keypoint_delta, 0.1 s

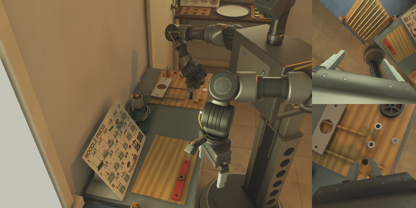R 193 1083 1534, -15 90 41, 94 1 33, 32. L 143 697 570, 0 100 0, -31 0 95, 110. Base. Camera 1168, -2 61 79, 100 4 0

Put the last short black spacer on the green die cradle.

R500507500 L500500500 B500500500
